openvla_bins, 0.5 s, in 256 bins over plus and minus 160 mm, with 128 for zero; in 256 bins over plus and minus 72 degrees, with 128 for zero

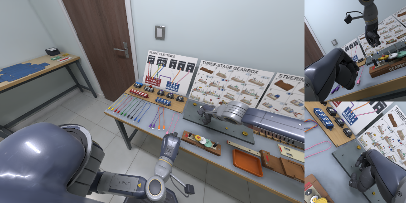R 294 102 595, 0 69 72, 9 -72 69, 10, tips 18 29 106, 18 65 108, 6 43 74, -10 41 66, -21 39 60. L 130 192 520, 39 0 92, -19 98 9, 0, tips 21 -44 80, 18 -48 125, 6 -43 74, -10 -40 66, -22 -38 60. Base. Camera 572, 0 -71 -70

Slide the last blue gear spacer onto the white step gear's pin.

159 82 182 128 117 117 26 128 128 128 128 128 128 128 128 128 128 128 128 128 128 128 128 128 128 128 128 128 0 128 128 128 128 128 128 128 128 128 128 128 128 128 128 128 128 128 128
